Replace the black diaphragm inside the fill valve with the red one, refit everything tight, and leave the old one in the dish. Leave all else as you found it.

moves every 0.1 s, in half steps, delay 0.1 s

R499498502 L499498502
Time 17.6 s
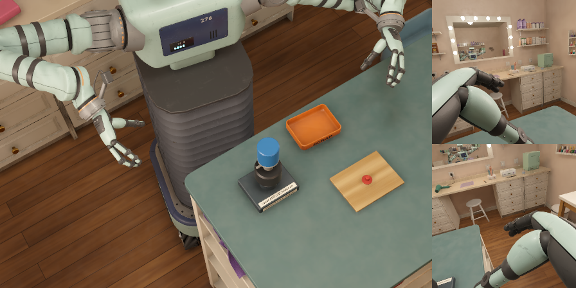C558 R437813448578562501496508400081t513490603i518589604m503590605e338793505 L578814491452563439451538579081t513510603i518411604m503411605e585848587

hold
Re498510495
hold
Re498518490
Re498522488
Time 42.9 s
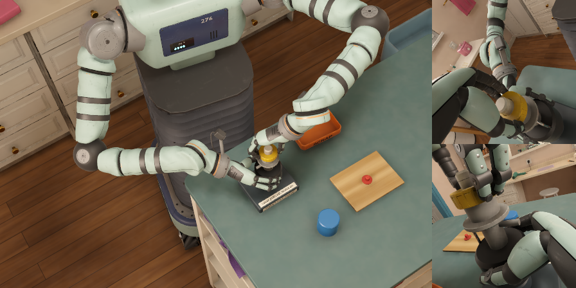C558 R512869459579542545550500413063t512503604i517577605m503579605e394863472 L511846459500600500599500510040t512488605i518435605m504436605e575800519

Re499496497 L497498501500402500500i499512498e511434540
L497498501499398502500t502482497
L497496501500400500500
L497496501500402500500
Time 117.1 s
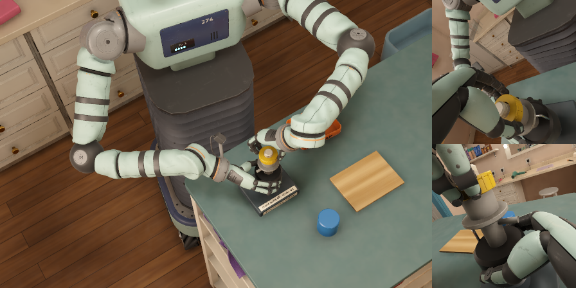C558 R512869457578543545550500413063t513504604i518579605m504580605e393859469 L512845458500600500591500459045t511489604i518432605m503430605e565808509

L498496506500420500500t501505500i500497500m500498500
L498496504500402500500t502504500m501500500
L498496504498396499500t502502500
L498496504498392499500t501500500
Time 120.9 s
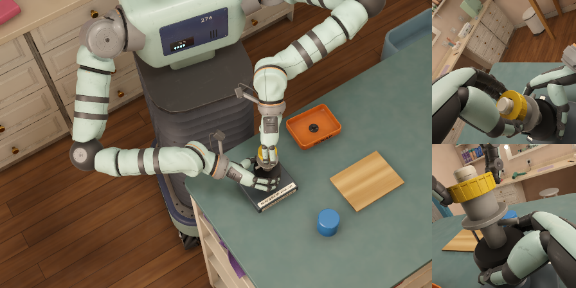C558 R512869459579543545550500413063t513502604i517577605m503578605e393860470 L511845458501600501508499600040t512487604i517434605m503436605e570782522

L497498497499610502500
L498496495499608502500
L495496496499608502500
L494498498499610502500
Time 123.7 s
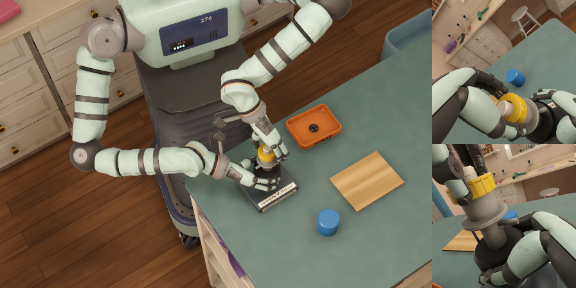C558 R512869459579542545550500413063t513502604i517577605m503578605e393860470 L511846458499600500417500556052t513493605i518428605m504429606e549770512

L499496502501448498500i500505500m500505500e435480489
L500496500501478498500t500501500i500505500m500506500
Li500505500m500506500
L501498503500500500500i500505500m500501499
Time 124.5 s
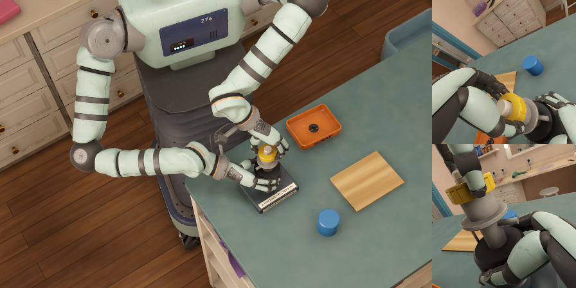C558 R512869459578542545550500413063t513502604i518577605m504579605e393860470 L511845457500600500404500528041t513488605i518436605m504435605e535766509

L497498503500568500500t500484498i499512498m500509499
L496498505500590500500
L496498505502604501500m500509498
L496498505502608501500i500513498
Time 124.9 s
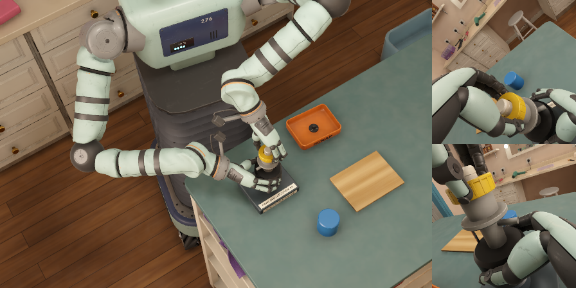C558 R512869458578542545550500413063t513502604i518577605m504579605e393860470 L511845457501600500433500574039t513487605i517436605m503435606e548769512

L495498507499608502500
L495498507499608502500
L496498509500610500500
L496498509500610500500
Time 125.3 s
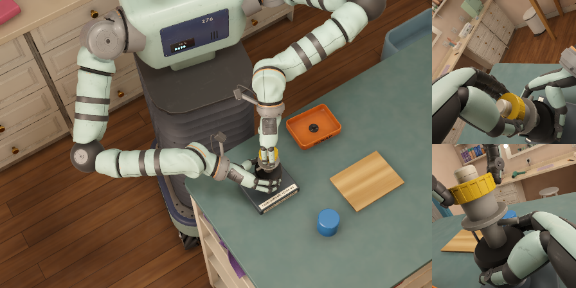C558 R512869458578543545550500413063t513503604i518577605m504579605e393859470 L511845457501600501508499600039t512487605i518436605m503435606e570782521

L497498507501608503500
L497498507501608503500
L497498507499608502500
Rt505550485 L497498507499608502500
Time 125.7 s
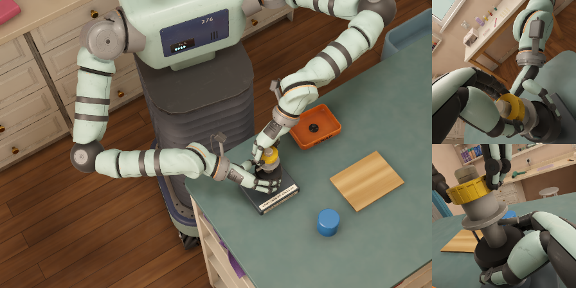C558 R512869458578543545550500413063t513503604i518578605m504580605e393859470 L511846458501600501578499562039t511487605i518437606m503435606e578794526

L497498507499610502500
L497498507500610500500
L497498507502598501500t501491499i500505499m501504499
L497498507502580501500t500499500i500499500m500499500
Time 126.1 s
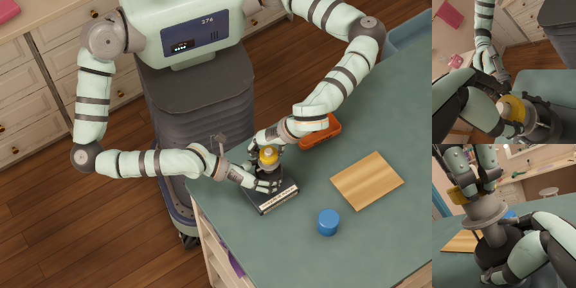C558 R512869457578543545550500413063t513504604i518578605m504580605e393859469 L511846458501600500599499486039t511489605i518439605m503437605e573805516

L497498507500554500500t500499500i500498500m500498500
L495496507498526499500t500499500i500496500m500496500
L494496504500494500500t499500500i500496500m500496500
Ri499462494m500477497 L495496502500462500500t499500500i500496500m500496500
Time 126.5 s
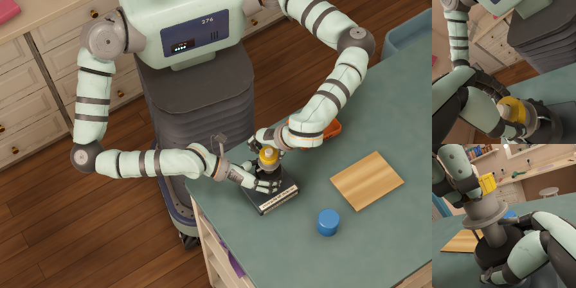C558 R512869457578543545550500413063t513504604i518578605m504580605e393859469 L511846459500600500590500456045t513493605i518436605m503434605e565807509

L497496503500432500500t499503500i500493500m500494500
L498496506500410500500t500502500m500496500
L498496504498398499500t501501500
L497496503498394499500t501499500m501499500
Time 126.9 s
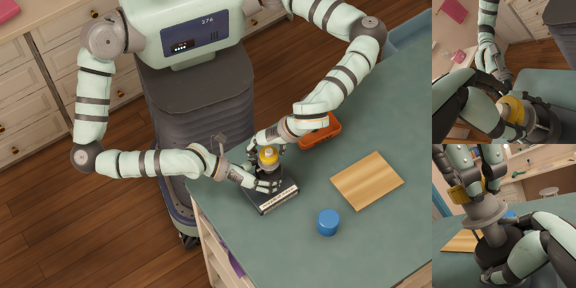C558 R512870457578543545550501413063t513504604i519578605m504580605e393859469 L511846458501600501599499511053t511495605i518429605m503429605e573806517

L497496503497392501500t501498500
L497496503497392501500e505432528
L496494505500394500500
L495494502500394500500
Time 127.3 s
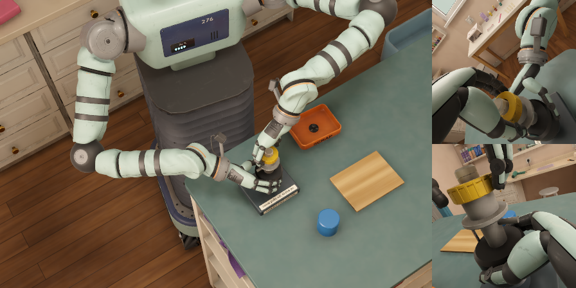C558 R512869458578543545550501413063t513504604i519578605m504580605e393859469 L511846458501600501560499580052t512493605i518429605m504428605e579794526

L496496500498392499500
L497494501498392499500
L497494501498392499500m500502500
L497496503498392499500
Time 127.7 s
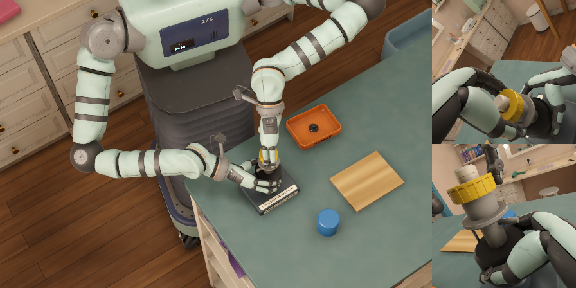C558 R512870458578543545550501413063t513504604i519578605m504580605e393859469 L511846458500600501483499599053t512493605i518428605m504427605e570782521

L497496503499390497500
L497494503501390498500
L497494503501402498500t500496500m499500500
L497494503501422498500i499500500m500499500
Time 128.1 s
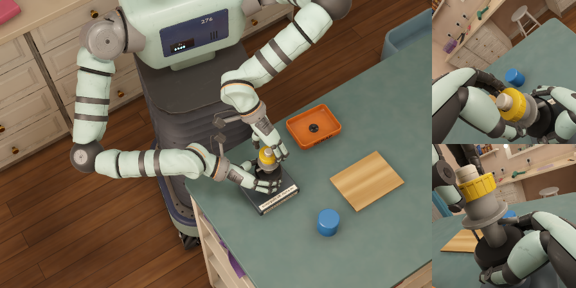C558 R512869458578543545550501413063t513504604i519578605m504580605e393859469 L511846458499600500417499555052t512493605i518428605m504429605e548769512

L498494506501448498500i500499500e433482488
L498496506501476498500t500496500
hold
Lt500496500
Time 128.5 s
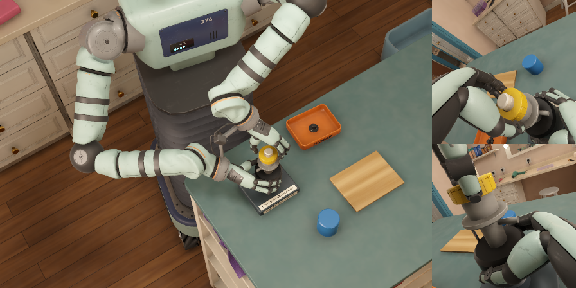C558 R512869458578542545550501413063t513504604i519578605m504580605e393859469 L511846458500600500403500526048t513489605i518427605m504428605e534765510

Lt500496500
Lt500496500
Lt500496500
L496496505t500498499i500503500m500502500
Lt501492498i500507500m500504499
Lt501487497i500510500m500505499
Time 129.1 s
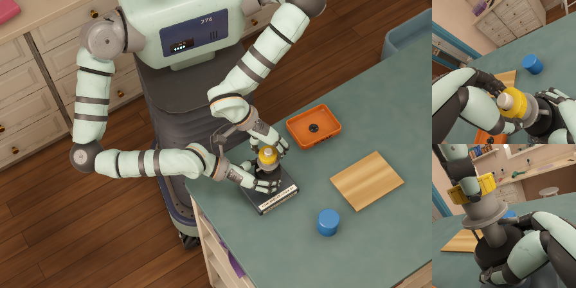C558 R512869458578543545550501413063t513504604i519578605m504580605e393859469 L511846458500600501403500526043t513484605i518428605m504429605e534765510

Lt501486497i500511499m500505499
Lt501485497i500512499m500505500
Rt506550484m500477496 Lt501489498i500509499m500504500
Lt500496500i500503500m500501500
Lt500501500i500499500m500499500
Lt500501500i500498500m500498500
Lt500502500i500498500m500497500
Lt500502500i500497500m500497500
Lt500503500i500497500m500497500
Lt500505500i500499500m500499500
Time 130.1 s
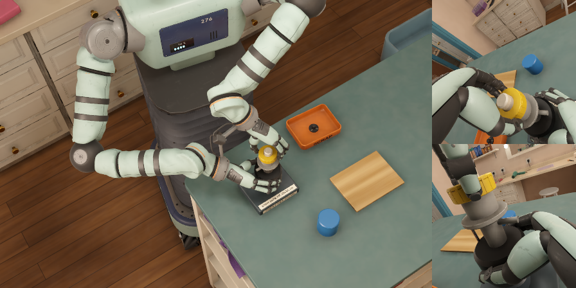C558 R512870458578543545550500413063t514504604i519578605m505580605e393859470 L511846458500600500403500526047t513486604i518426605m504428605e534765510

Lt500506500i500501500m500501500
Li500503500m500501500
hold
Lt500502500
hold
L501496503
L502496501t500497500i500503500m500503500
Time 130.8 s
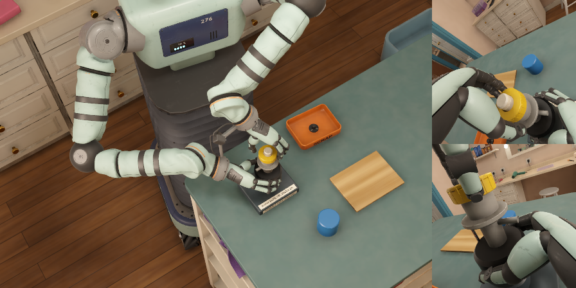C558 R512870458578543545550500413063t514504604i519578605m505580605e393859470 L511846458500600500403500526052t512492604i518428605m504428605e534765510

Lt500495500i500505500m500505500
L500496500i500505500m500505500
Lt500495500i500501500m500505500
L499498502499504502500t500496500i500499500m499500500
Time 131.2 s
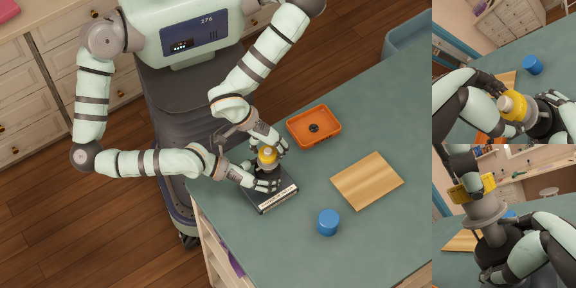C558 R512870458578543545550500413063t514504604i519578605m505580605e393859470 L511845457500600500403500526045t512489604i518431605m504432605e534765509

L498498504499526502500t500496500m500499500
L498496504498554499500t500498500i500503500m500502500
L500498504500580500500t500493499i500507499m501505499
L500498504500598500500t500487498i499511499m501508499
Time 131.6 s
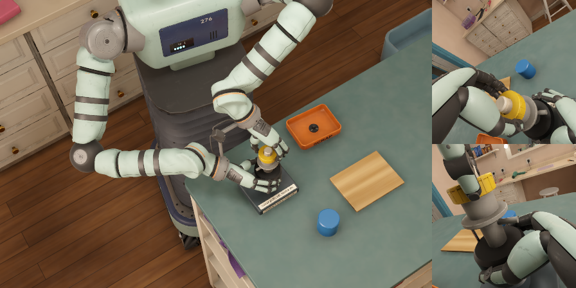C558 R512870458578542545550500413063t514504604i519578605m505580605e393860470 L511846457500600500411500546043t513487605i518430605m503431605e540766511

L500498504500604500500t500485497i499511499
L498498504500606500500t501484497i499511499m501508499
L498496504499608502500
L498496504499608502500t501484497
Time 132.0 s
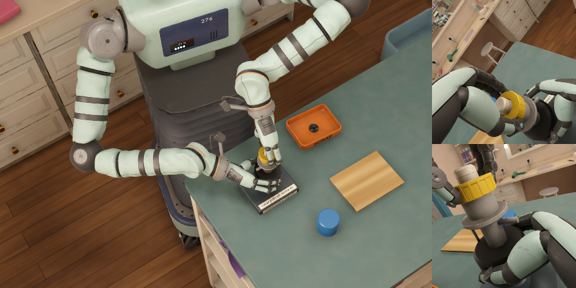C558 R512870458578543545550500413063t514504604i519578605m505580605e393860470 L511846457501600501468500595040t513486604i518434605m503433605e562776518

L498498504500608500500t501489498i500506499m500506498
L498498504500606500500t501487498i500507499
L497498503500606500500t501485497i500508499m501507498
L497498503500608500500t501483497i500509499m501507499
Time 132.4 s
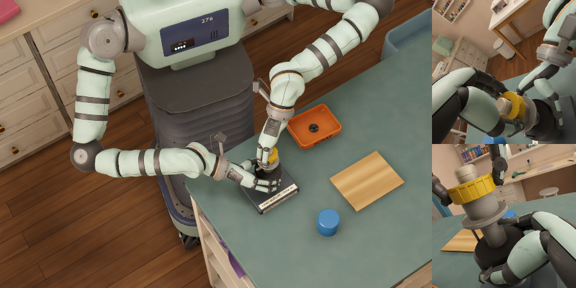C558 R512870458578543545550500413063t514504604i519578605m505580605e393860470 L511846458501600500548499588040t513486604i518434605m503434605e577789526

L497496501500610500500
L495496502500610500500
L495498502500608500500t500483497
L495498502500606500500t499487498i499506499m500504499
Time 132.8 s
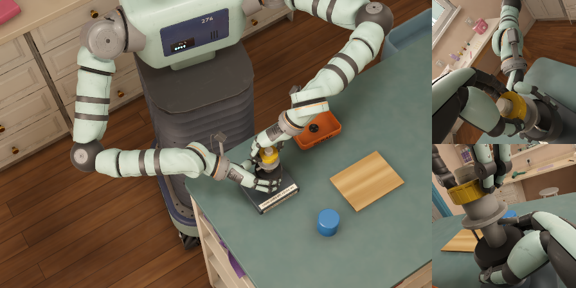C558 R512870458578543545550500413063t514504604i519578605m505580605e393860470 L512846458500600500597500526039t514487605i518435605m503435605e576802521

L494496504500590500500t499495500i500502500m500501500
L492496503501570498500t499500500i500499500m500499500
L493496501499540497500t500501500i500498500m500498500e465510470
L495498502499510497500t499501500i500497500m500497500
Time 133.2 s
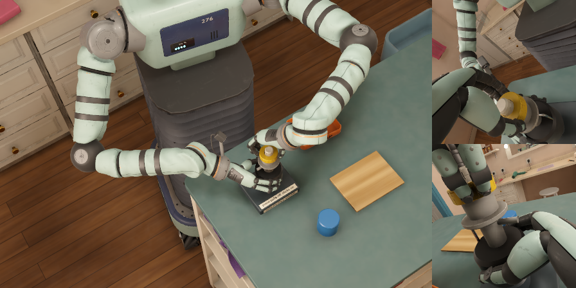C558 R512870458578543545550500413063t514503604i519578605m505580605e393860470 L512846458499600500592501460042t514489605i518434605m503435605e566806510

L496498505502476496500t499501500i500497500m500497500e510514507
L497496503502448496500t499504500i500495500m500495500
L497498503501422498500i500497500
L497498503498402499500
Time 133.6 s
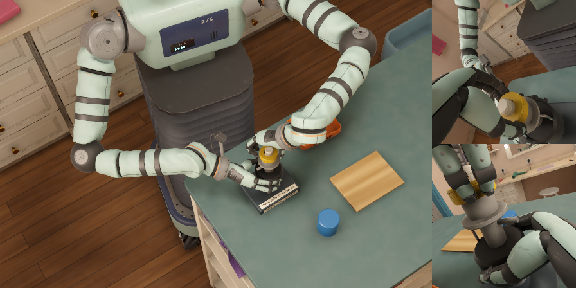C558 R512870458578542545550500413063t514503604i519578605m505580605e393860470 L511846458500600500595500468047t513491605i518431605m503432605e568809512

L498496504498394499500t499500500
L498496504500394500500i499499500
L497496503500394500500
L495496502498394499500
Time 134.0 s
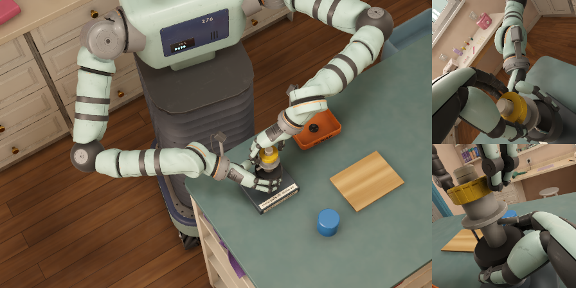C558 R512870458578543545550500413063t514503604i519578605m505580605e393860470 L512846458501600500591499541052t513494605i518429605m503428605e578803523

L495496502498394499500
L496496500497392501500
L497496501497392501500
L498496499500392500500
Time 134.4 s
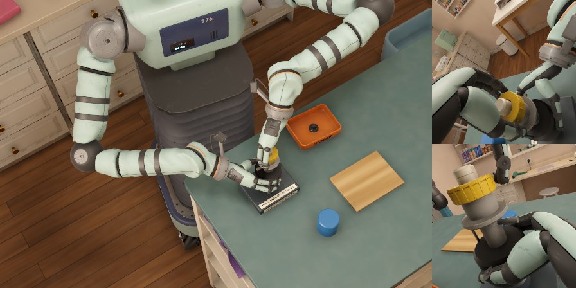C558 R512870458578543545550500413063t514503604i519578605m505580605e393860470 L511846458500600501524499597052t512493605i517428605m503428605e576790524

L498496499501392498500e412434446
L496496500499392497500e393422451
L497494501499392497500
L499494502502394496500t500499500i500503500m500503500
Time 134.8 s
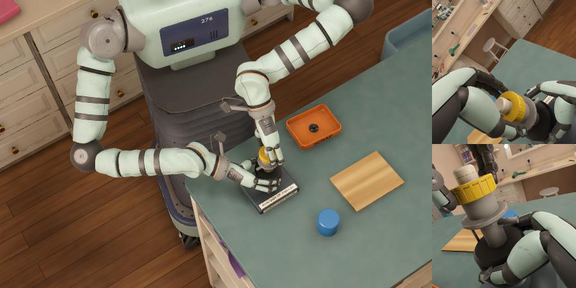C558 R512870458578543545550500413063t514503604i519578605m505580605e393860470 L511846457499600500445499584052t512493605i517428605m503428605e558776514

L499494502502410496500t500496500i500505500m500505500
L497496503501432498500e418478482
L497496503501462498500i500505500m500505500
Lt500497500i501500500m500502500
